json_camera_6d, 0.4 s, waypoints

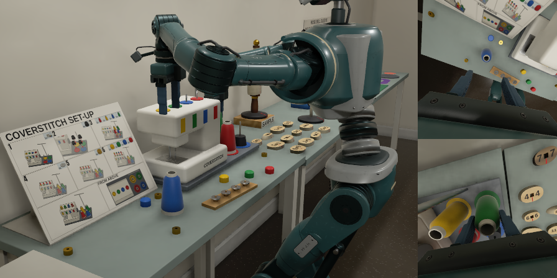R 29 -88 1904, -1 95 30, 53 -25 81, 51. L -105 -86 1280, 1 95 30, 38 -28 88, 64. Base. Camera 599, 0 -96 -30
{"right": {"position": [0.029, -0.088, 1.904], "rotation": [-0.849, -0.164, 0.502, 0.529, -0.253, 0.810], "gripper": 0.051}, "left": {"position": [-0.105, -0.086, 1.280], "rotation": [-0.925, -0.103, 0.366, 0.380, -0.283, 0.881], "gripper": 0.064}, "base": [0.000, 0.000, 0.000]}

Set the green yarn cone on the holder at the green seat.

{"right": {"position": [0.028, -0.074, 1.908], "rotation": [-0.849, -0.164, 0.503, 0.529, -0.253, 0.810], "gripper": 0.063}, "left": {"position": [-0.105, -0.086, 1.280], "rotation": [-0.925, -0.103, 0.365, 0.380, -0.283, 0.881], "gripper": 0.064}, "base": [0.000, 0.000, 0.000]}
